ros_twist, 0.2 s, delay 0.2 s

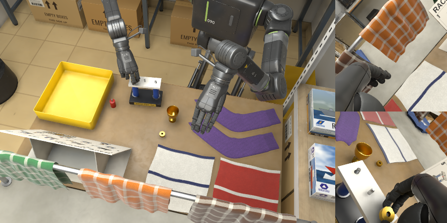R 452 -226 154, 0 1 -100, 62 78 0, 16, tips 15 31 124, 25 63 125, 6 62 125, -10 43 56, -22 42 51. L 584 154 342, 0 0 -100, -100 0 0, 96, tips 15 12 123, 21 -106 124, 4 -106 125, -13 -107 122, -28 -104 102. Base. Camera 1098 304 1173, -47 -26 -84, -50 87 1

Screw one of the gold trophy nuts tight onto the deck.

right_twist: {linear: {x: -0.002, y: 0.000, z: -0.001}, angular: {x: -0.02, y: 0.00, z: -0.68}}
right_gripper: {position: 0.001}
right_thumb: {thumb_x: 0.000, thumb_y: 0.000, thumb_z: 0.000}
right_index: {index_x: 0.000, index_y: 0.000, index_z: 0.000}
right_middle: {middle_x: 0.000, middle_y: 0.000, middle_z: 0.000}
right_ring: {ring_x: 0.000, ring_y: 0.000, ring_z: 0.000}
right_little: {little_x: 0.000, little_y: 0.000, little_z: 0.000}
left_twist: {linear: {x: 0.000, y: 0.000, z: 0.000}, angular: {x: 0.00, y: 0.00, z: 0.00}}
left_gripper: {position: 0.096}
left_thumb: {thumb_x: 0.000, thumb_y: 0.000, thumb_z: 0.000}
left_index: {index_x: 0.000, index_y: 0.000, index_z: 0.000}
left_middle: {middle_x: 0.000, middle_y: 0.000, middle_z: 0.000}
left_ring: {ring_x: 0.000, ring_y: 0.000, ring_z: 0.000}
left_little: {little_x: 0.000, little_y: 0.000, little_z: 0.000}
cmd_vel: {linear: {x: 0.000, y: 0.000}, angular: {z: 0.00}}
